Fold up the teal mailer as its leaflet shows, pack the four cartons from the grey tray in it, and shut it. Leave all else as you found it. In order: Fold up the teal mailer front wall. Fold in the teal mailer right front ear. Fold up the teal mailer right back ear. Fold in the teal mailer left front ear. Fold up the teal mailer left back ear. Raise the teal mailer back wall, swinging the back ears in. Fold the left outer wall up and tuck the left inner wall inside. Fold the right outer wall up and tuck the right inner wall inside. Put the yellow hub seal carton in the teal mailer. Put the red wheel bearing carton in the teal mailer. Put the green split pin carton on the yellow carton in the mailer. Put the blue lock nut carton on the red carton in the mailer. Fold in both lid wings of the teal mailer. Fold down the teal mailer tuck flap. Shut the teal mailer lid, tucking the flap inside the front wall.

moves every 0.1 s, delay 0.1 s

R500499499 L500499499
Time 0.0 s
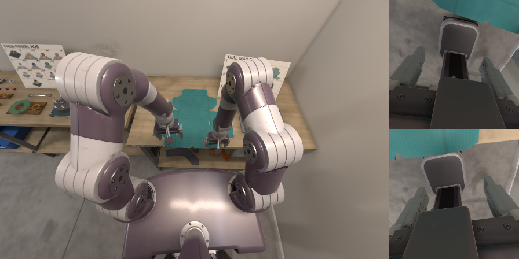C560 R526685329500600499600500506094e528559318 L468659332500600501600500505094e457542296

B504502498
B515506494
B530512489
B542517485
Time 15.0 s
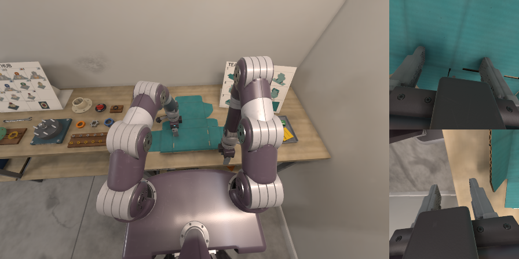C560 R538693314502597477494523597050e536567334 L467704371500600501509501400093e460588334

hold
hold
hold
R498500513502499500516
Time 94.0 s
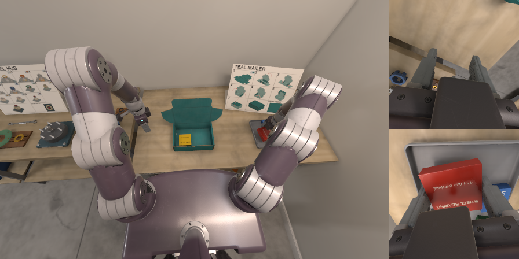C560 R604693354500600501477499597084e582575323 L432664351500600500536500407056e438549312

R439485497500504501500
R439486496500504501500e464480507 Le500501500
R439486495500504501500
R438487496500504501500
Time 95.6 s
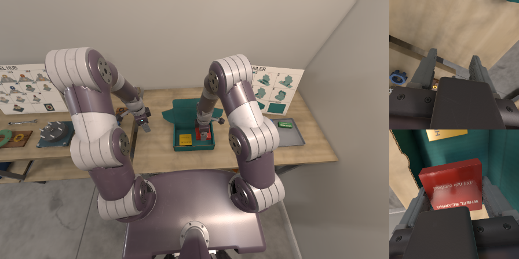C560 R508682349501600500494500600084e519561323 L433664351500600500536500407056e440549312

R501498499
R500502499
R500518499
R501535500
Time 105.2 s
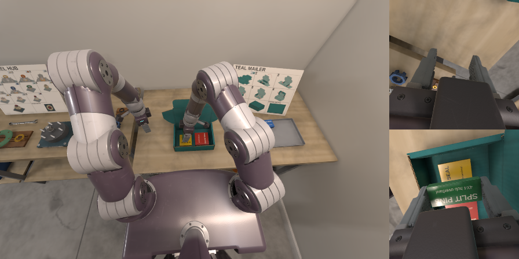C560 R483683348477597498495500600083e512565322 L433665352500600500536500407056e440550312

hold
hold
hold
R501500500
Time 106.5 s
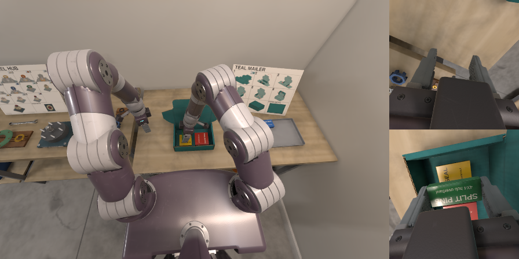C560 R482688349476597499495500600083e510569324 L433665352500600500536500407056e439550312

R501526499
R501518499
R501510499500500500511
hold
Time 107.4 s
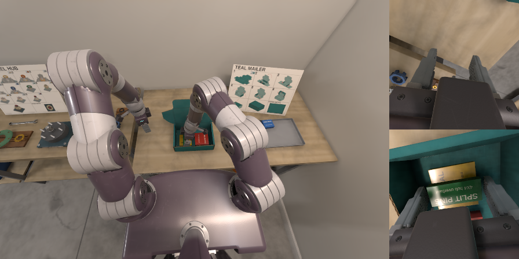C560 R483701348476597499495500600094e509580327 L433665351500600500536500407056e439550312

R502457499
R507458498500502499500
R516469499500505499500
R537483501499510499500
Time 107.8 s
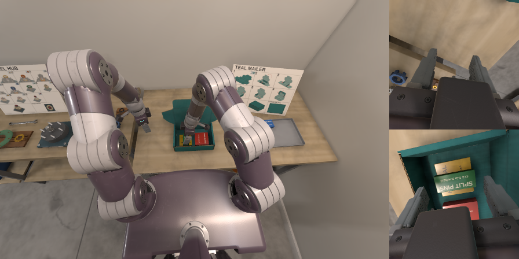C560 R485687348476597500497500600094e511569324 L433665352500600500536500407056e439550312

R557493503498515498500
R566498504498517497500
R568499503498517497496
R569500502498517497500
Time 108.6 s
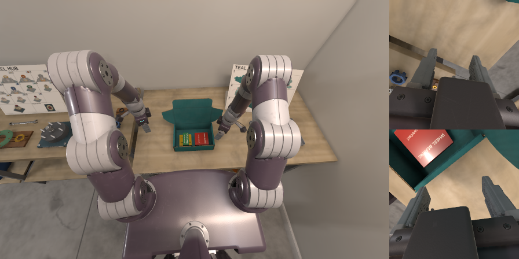C560 R537684352482598504544504590089e543561326 L433665352500600500536500407056e439550312

R566501505497518497497
R564502509498519496500
R562503514498520496500
R560504518498520496500
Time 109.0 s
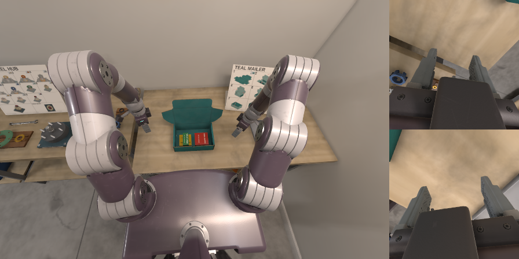C560 R564684355488599504567505574086e560563326 L433665352500600500536500407056e439550312

R559505521498521496497
R558506523498521496500
R557506523498521496500
R557505523498521496500
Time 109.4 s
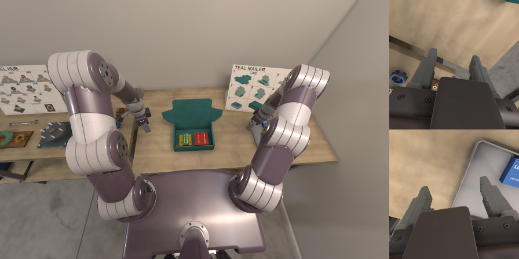C560 R589687365493600503586504550083e573571327 L433665352500600500536500407056e439550312

R557505523498521496497
R557505523498520496500
R553505522498519496500
R533503513499512497500
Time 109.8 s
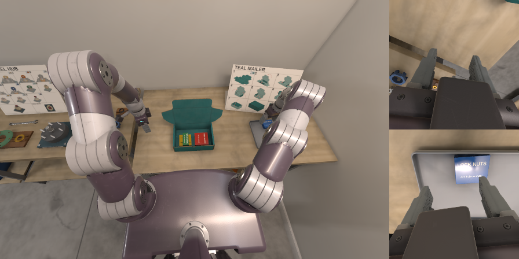C560 R613690375498600500598502522080e583586329 L433665351500600500536500407056e439550312

R511500504501505498500
hold
hold
R499499499
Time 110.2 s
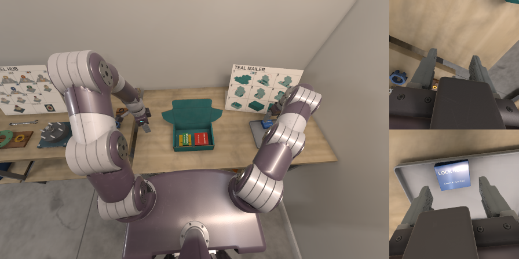C560 R619690377500600501599500514080e586593330 L433665351500600500536500407056e439550312

hold
hold
hold
R499499499
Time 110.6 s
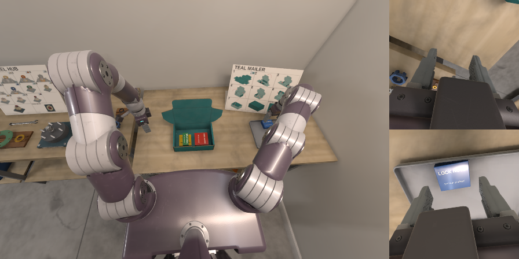C560 R619691377500600501599500514080e586593330 L433665351500600500536500407056e439550312

hold
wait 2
R499514500499500500500
R498527500
R498528499
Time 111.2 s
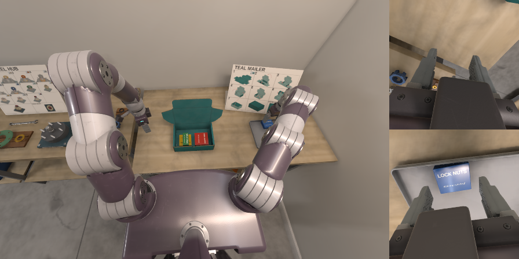C560 R619695378500600500599500514080e587596331 L433665352500600500536500407056e439550312

R499521499
R499515499
R499510499
hold
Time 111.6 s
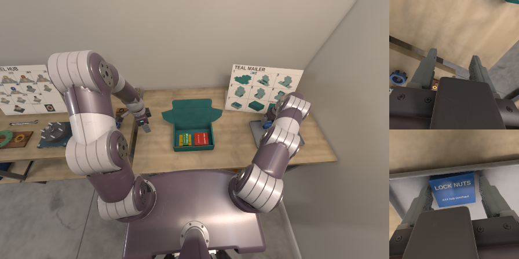C560 R619704377500600499599500514080e587605331 L433665351500600500536500407056e439550312

R499500499
hold
R499499499500500500483
hold
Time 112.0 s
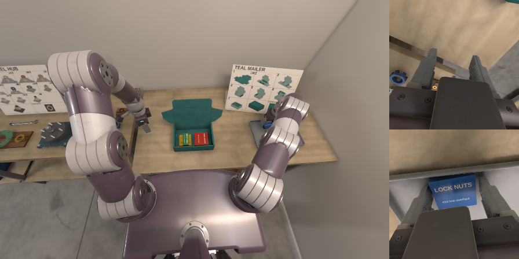C560 R619705377500600500599500514079e587606331 L433665351500600500536500407056e439550312

hold
hold
R499498499500500500497
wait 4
R499497498
hold
hold
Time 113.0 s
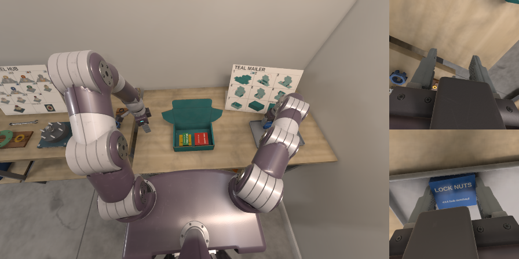C560 R619705377500600499599500514065e587606331 L433665351500600500536500407056e439550312

R499497499
hold
R499496499
R497481498500499499500
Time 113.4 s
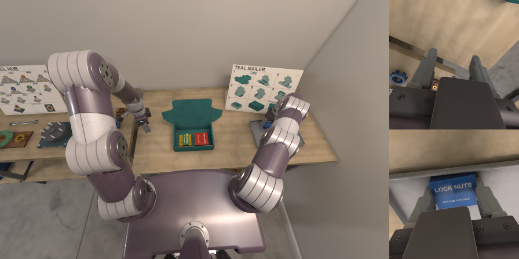C560 R619705377500600499599500514065e587606331 L433665351500600500536500407056e439550312

R493465496500497499500
R476465489500489500500
R457476481500480500500
R446484476500475500500
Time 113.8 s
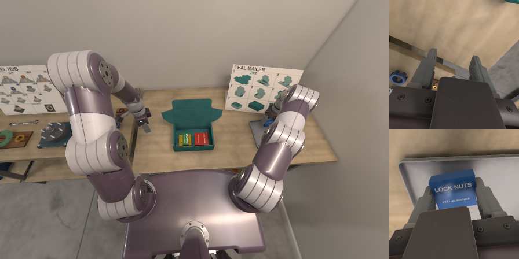C560 R612693374501600500597499526065e584592331 L433665351500600500536500407056e438550312

R442487474499473500500
R442488474499473500500
R443488475499473501500
R443488475499473501500
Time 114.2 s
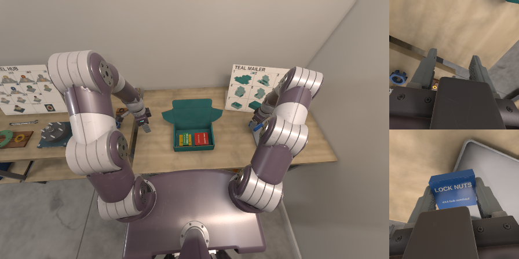C560 R588688364501600501579499561065e572574329 L433665351500600500536500407056e439550312

R443489475499474501500
R443490477499475500500
R442492480499476500500
R441495485499478501500
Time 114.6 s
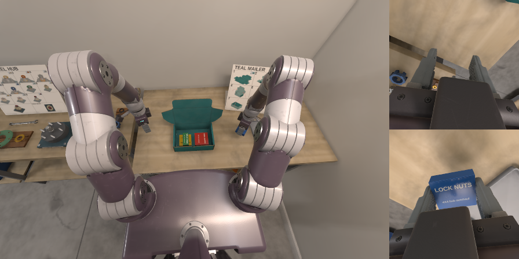C560 R563684355501600500550499586065e558563327 L433665351500600500536500407056e439550312

R441498489499481501500
R441499493500483501500
R441499494500484501500
R442500494500484501500
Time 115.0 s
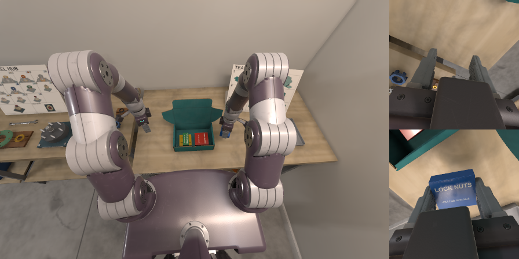C560 R539683351501600500525499597065e541560327 L433665351500600500536500407056e439550312

R442500494500484501500
R442500495500484501500
R444500495500484501500
R463500495499489501500
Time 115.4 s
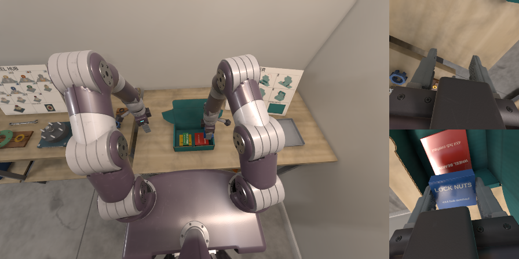C560 R514684350501600501501499600065e524561324 L433665351500600500536500407056e439550312

R486499497
hold
R501499500
R501501500
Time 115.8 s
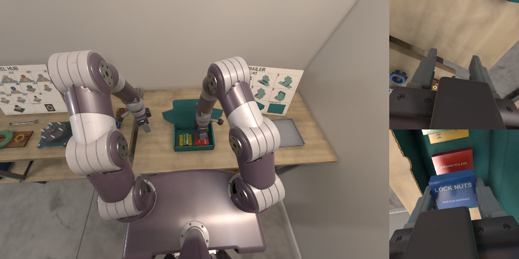C560 R508684349501600500494500600065e518562323 L433665351500600500536500407056e439550312

R501513500500501501500
R501527501
R502529501
R502524500
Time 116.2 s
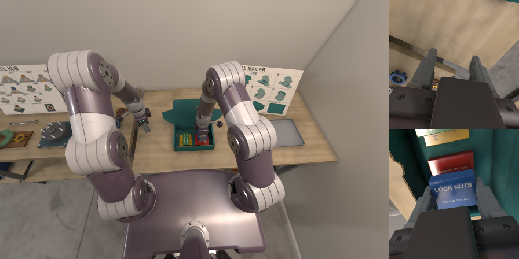C560 R508692350500600499495501600065e517567327 L433665352500600500536500407056e439550312

R501517499501500501500
R500512498501500500515
R500506498
hold
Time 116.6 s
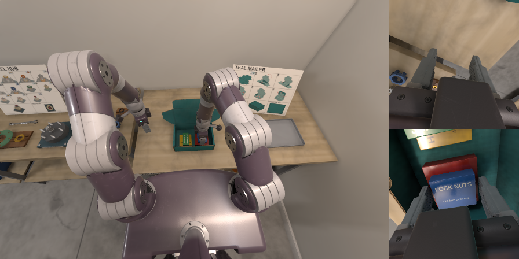C560 R508699350500600500495500600080e516574330 L433665351500600500536500407056e439550312

hold
hold
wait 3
R502500500
hold
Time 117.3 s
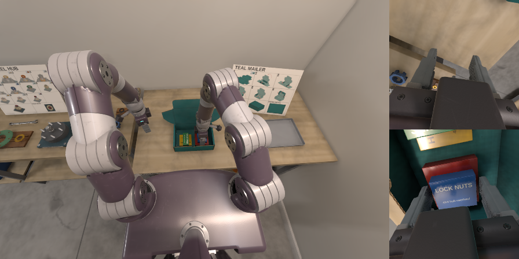C560 R508699350500600500495500600080e516575330 L433665351500600500536500407056e439550312

hold
hold
R501476498 L508495505501503500497
R502454498500500500493 L515491511502506500500
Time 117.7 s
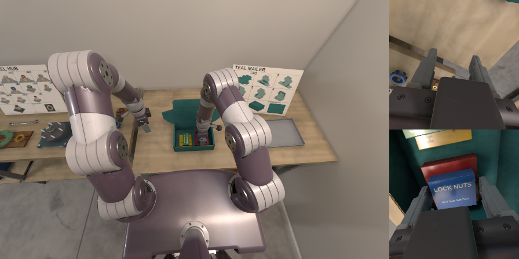C560 R509698350500600500495500600080e516575330 L433665352500600500536500407056e439550312

R509446499501502501500 L517489513503507500500
R517449501501504501489 L517489514503507500500
R523451503501506500500 L518489514503507500493
R526452504502507500491 L518490515503507500491
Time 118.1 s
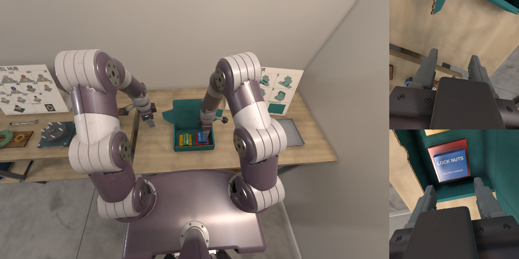C560 R513676351499600502499498600064e522558321 L441661358500600503526503403047e443549312

R528452505502507500500 L517490515502507500500
R528454507502506500490 L516490514502507500497
R528462518503502500500 L517489513503507500500
R527473531503497499493 L517489514503507500497
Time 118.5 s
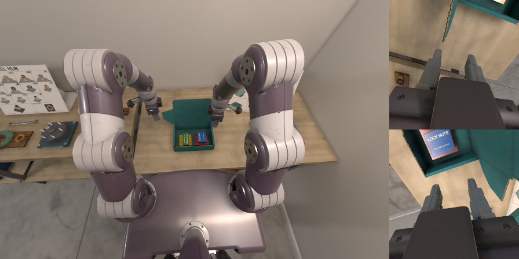C560 R524656354498600506508494599045e532544310 L448656365500600507515506401041e447549312

R524487542503492498500 L516490514503507500500
R519498546503489498500 L515491514502507500500
R511501530502492499500 L509494508501504500500
R503500510501497499500
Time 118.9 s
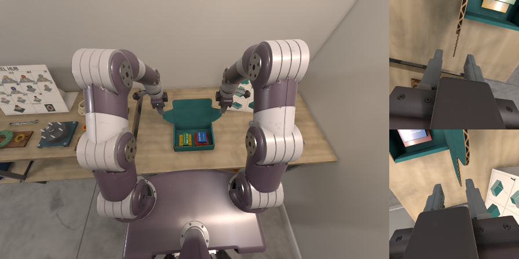C560 R534652371498600510497490599038e538546314 L455652371500600510505510401038e450549312

hold
hold
R500499498
L501500500
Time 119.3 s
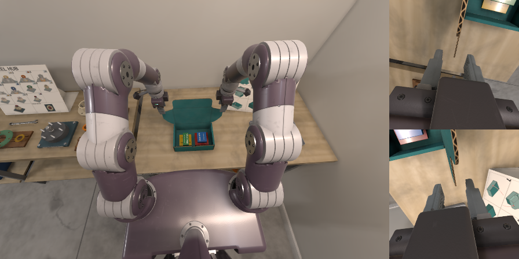C560 R534652372499599510495490599038e538547316 L455652371501599510505510401038e451549312

hold
R500500500
hold
hold
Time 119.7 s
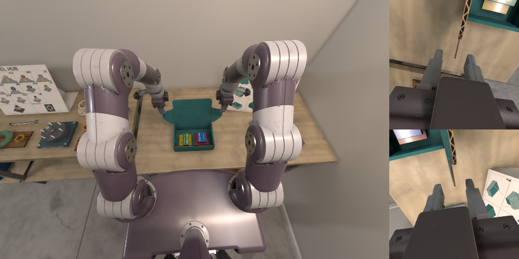C560 R534652372499599510495490599038e538547315 L455652371501599510505510401038e451549312

hold
hold
R498510499 L500510500
R497521499501499500488 L501521499501500500488
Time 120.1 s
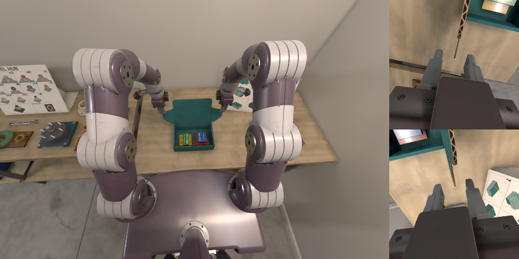C560 R534653372499599510495490599038e538547316 L455653371501599510505510401038e451549312

R498524498 L501524497
R500520494500500500470 L500520494500500500474
R500511492500501500500 L500511491500499499500
R500505490500504500500 L500504491501496499500
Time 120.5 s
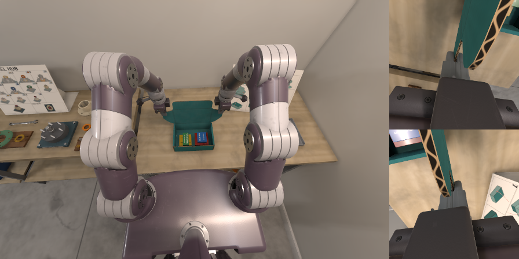C560 R533662371499599510495490599002e537552320 L455662370501599510505510401002e451553316

R500505492500514502500 L501504492500485498500
R499505492500525503500 L501504492499474497500
R498505490500531504500 L503504490499469496500
R497505488500532504500 L504504489499468496500
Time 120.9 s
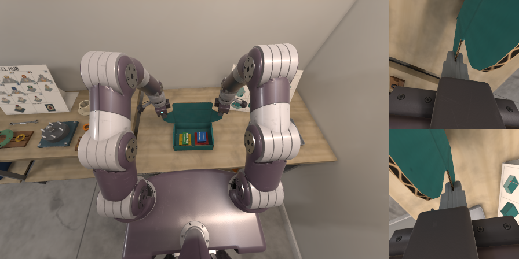C560 R533662368499599511521490597002e537551319 L456662367501599512531511406002e451552316

R496505487499532504500 L505504488499467496500
R495505488499532504500 L506504488498467496500
R493505489499533504500 L507503489498467496500
R492505489499533505500 L508503490498467496500
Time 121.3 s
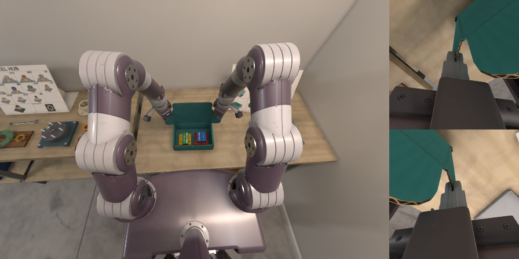C560 R531663363499599511563492577002e536549317 L459663362501599512571508430002e453551313

R491504490499533505500 L509503492498467496500
R490504491498533505500 L510503493497467496500
R490504493498533505500 L510503494497466495500
R489504494498533505500 L511503495497466495500
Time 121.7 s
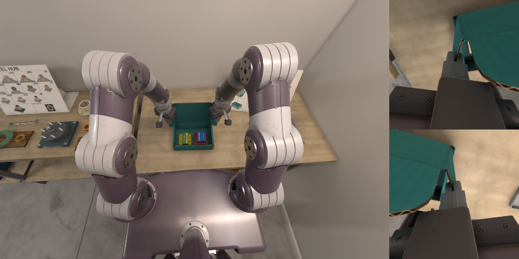C560 R526663359499599512592497540002e533548315 L464663358501599513595503470002e456550311

R488504495498534505500 L511502496497466495500
R488504496498534505500 L511502498497466495500
R487503498498533506500 L511502500497466495500
R488503499498531506500 L510502500497468495500
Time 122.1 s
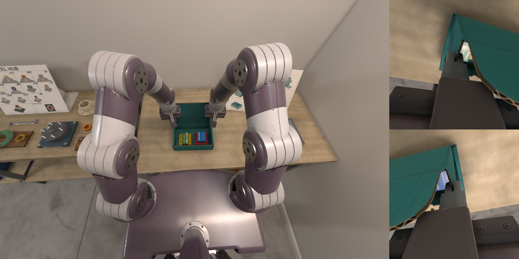C560 R520663358499599512600502493002e530548314 L470663358501599513599497517002e459550311

R493503499498520504500 L505502500497479496500
R498504498498508502532 L500502499497491497532
R500503498498503502500
R500498500499500502528 L497500498498500498537
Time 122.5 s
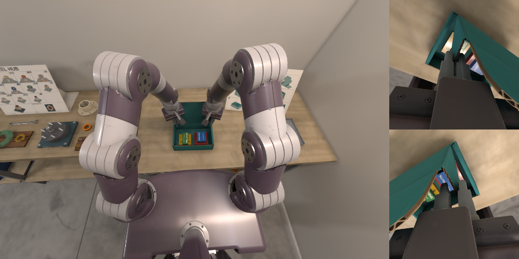C560 R518664357498599511596505471031e528548314 L472663358502599511592494539023e460550311

R502489499500490500500 L497490498500510500500
R505483497501479498508 L496482496501521502508
R507479496501474497500 L494479496501526503500
R507478497501472496507 L493479496500528503508
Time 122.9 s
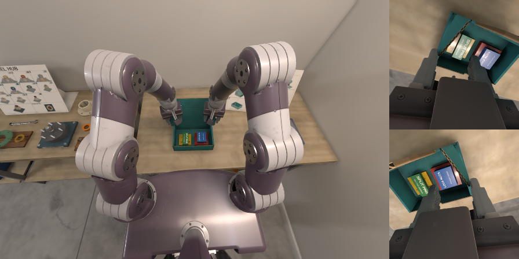C560 R520659356497599510600504491053e530546311 L470659356503599511598495519053e459548308

R507479498501472496500 L493479497500527503500
R507481499500475497500 L494481498500525503500
R504488499500485498500 L496488498500516502500
hold
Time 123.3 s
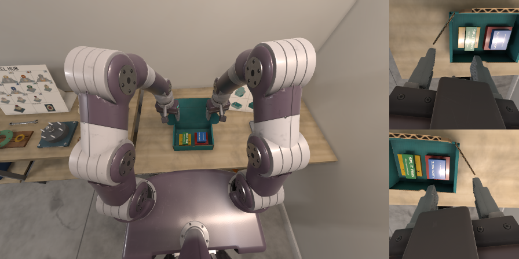C560 R522651356497599510596500529060e533542305 L468651356502599511598500481061e456543303

R500499499
R500499499500500500500 L500500500500500500500
hold
hold
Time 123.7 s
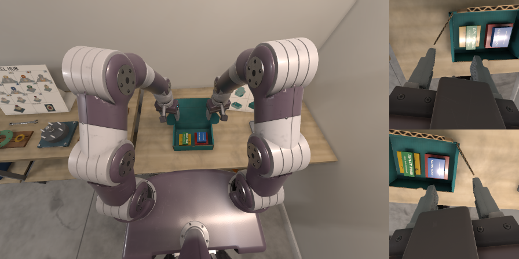C560 R523650356498599510595499531060e533541305 L467650356502599511598500479061e456543302

L500499498
hold
hold
R499499498
hold
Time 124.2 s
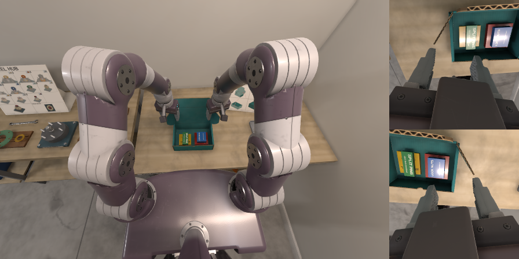C560 R522650356498599510595499531060e533541305 L467650356502599511598500479061e456543302

hold
hold
R490485507502497500513 L490497500500496500508
R480470515503494500525 L480494500500493500517
R476465517503492500500 L476493500500492500500
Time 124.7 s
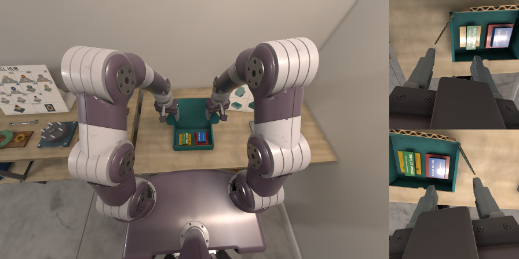C560 R520648357497599512594499533073e532540303 L466650356502599511598500481069e455543302

R476466517503492501509 L476493500500492500508
R476471521503492501500 L477493500500492500500
R477477527503492500500 L478493500500492500509
R478489533502492500500 L478494501500492501500
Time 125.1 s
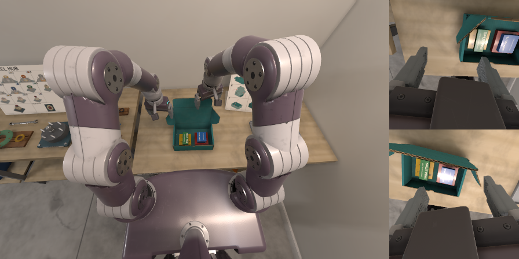C560 R511634366495599516590497543094e531539302 L456647357501599511600499493086e451541301

R481498534501492500500 L479494501500493501500
R489502522 L487496500500495500500
R496501507501498500500 L496498499500498500500
hold
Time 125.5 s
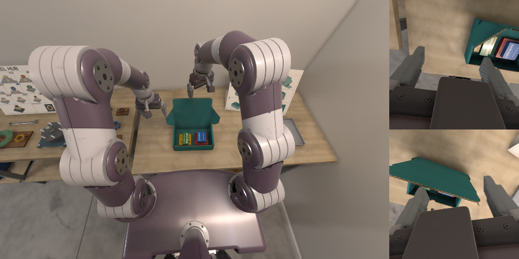C560 R503631379494599516585496552094e527545310 L447645357500599511600499504094e448541299

hold
hold
hold
L500500501
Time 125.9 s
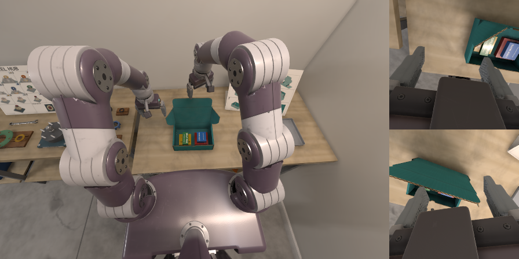C560 R503631379494598517585496553094e526545310 L447645357500599511600499504094e447541300

R501500500
L501499499
hold
hold
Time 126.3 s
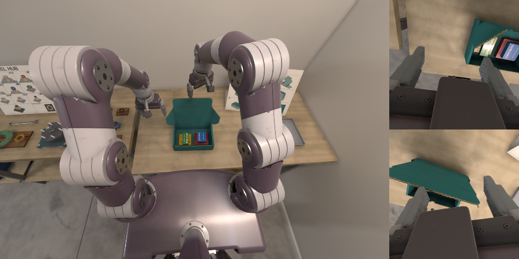C560 R503632379494598517585496553094e526545310 L447645357500599511600499504094e447541300

hold
R500502500
R500507500499501500500
R501509500
